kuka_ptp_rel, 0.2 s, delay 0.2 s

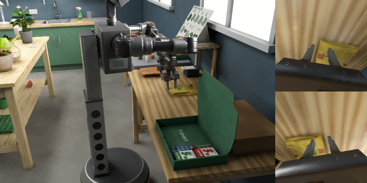R joints 90 13 -112 112 -64 -16 101, 450 -69 905, 12 11 -99, -99 9 -11, 42. L joints 87 24 -107 109 -64 -13 76, 476 123 903, 8 -15 -99, 99 -11 10, 44. Torso joints 800. Base. Camera -238 -1686 1658, 23 88 -41, 96 -27 -2

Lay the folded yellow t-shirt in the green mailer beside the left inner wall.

R: PTP_REL {A1 -0.19, A2 -0.36, A3 0.20, A4 -0.69, A5 0.18, A6 -0.01, A7 -0.12}
L: PTP_REL {A1 -0.05, A2 0.02, A3 0.02, A4 0.16, A5 0.08, A6 -0.29, A7 0.08}
